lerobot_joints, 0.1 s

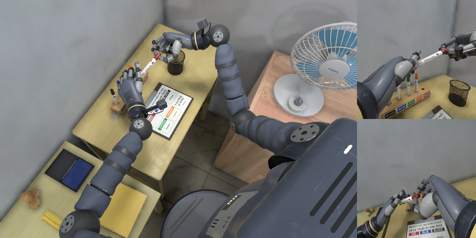R joints 31 16 17 98 62 -85 28, 603 -234 245, 10 87 -48, 99 -9 5, 2, tips 18 34 107, 19 57 109, 7 45 63, -10 43 56, -22 42 51. L joints 59 11 -83 86 -24 -42 125, 623 -167 166, 44 -71 -54, -83 -9 -55, 0, tips 64 -96 80, 23 -58 86, 5 -58 90, -12 -54 86, -30 -50 74. Torso joints 642. Base. Camera 192 112 869, 28 -34 -90, -72 -70 4
{"right_j1.pos": 30.5, "right_j2.pos": 15.8, "right_j3.pos": 17.0, "right_j4.pos": 97.9, "right_j5.pos": 62.0, "right_j6.pos": -84.7, "right_j7.pos": 27.8, "right_grip.pos": 2, "right_thumb_x.pos": 18.3, "right_thumb_y.pos": 33.8, "right_thumb_z.pos": 107.3, "right_index_x.pos": 18.7, "right_index_y.pos": 56.8, "right_index_z.pos": 108.9, "right_middle_x.pos": 6.7, "right_middle_y.pos": 44.6, "right_middle_z.pos": 62.8, "right_ring_x.pos": -9.8, "right_ring_y.pos": 43.3, "right_ring_z.pos": 55.8, "right_little_x.pos": -22.1, "right_little_y.pos": 42.0, "right_little_z.pos": 51.1, "left_j1.pos": 58.9, "left_j2.pos": 10.5, "left_j3.pos": -83.0, "left_j4.pos": 85.6, "left_j5.pos": -23.8, "left_j6.pos": -42.3, "left_j7.pos": 125.3, "left_grip.pos": 0, "left_thumb_x.pos": 63.9, "left_thumb_y.pos": -95.9, "left_thumb_z.pos": 79.5, "left_index_x.pos": 23.1, "left_index_y.pos": -58.0, "left_index_z.pos": 86.2, "left_middle_x.pos": 5.0, "left_middle_y.pos": -58.2, "left_middle_z.pos": 90.2, "left_ring_x.pos": -12.1, "left_ring_y.pos": -54.2, "left_ring_z.pos": 85.6, "left_little_x.pos": -29.5, "left_little_y.pos": -50.4, "left_little_z.pos": 74.3, "t1.pos": 641.9, "forward.pos": 0.0, "left.pos": 0.0, "turn_left.pos": 0.0}

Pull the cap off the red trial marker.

{"right_j1.pos": 30.5, "right_j2.pos": 15.8, "right_j3.pos": 17.0, "right_j4.pos": 97.9, "right_j5.pos": 62.1, "right_j6.pos": -84.7, "right_j7.pos": 27.9, "right_grip.pos": 0, "right_thumb_x.pos": 20.6, "right_thumb_y.pos": 58.4, "right_thumb_z.pos": 89.6, "right_index_x.pos": 24.4, "right_index_y.pos": 31.5, "right_index_z.pos": 86.5, "right_middle_x.pos": 6.8, "right_middle_y.pos": 44.7, "right_middle_z.pos": 62.8, "right_ring_x.pos": -9.8, "right_ring_y.pos": 43.5, "right_ring_z.pos": 55.5, "right_little_x.pos": -21.8, "right_little_y.pos": 42.1, "right_little_z.pos": 51.2, "left_j1.pos": 59.9, "left_j2.pos": 7.4, "left_j3.pos": -82.9, "left_j4.pos": 83.7, "left_j5.pos": -22.2, "left_j6.pos": -43.4, "left_j7.pos": 123.9, "left_grip.pos": 0, "left_thumb_x.pos": 64.0, "left_thumb_y.pos": -95.7, "left_thumb_z.pos": 79.7, "left_index_x.pos": 22.2, "left_index_y.pos": -52.0, "left_index_z.pos": 76.2, "left_middle_x.pos": 5.0, "left_middle_y.pos": -51.2, "left_middle_z.pos": 78.2, "left_ring_x.pos": -12.1, "left_ring_y.pos": -48.1, "left_ring_z.pos": 74.6, "left_little_x.pos": -29.5, "left_little_y.pos": -46.4, "left_little_z.pos": 65.3, "t1.pos": 641.7, "forward.pos": 0.0, "left.pos": 0.0, "turn_left.pos": 0.0}
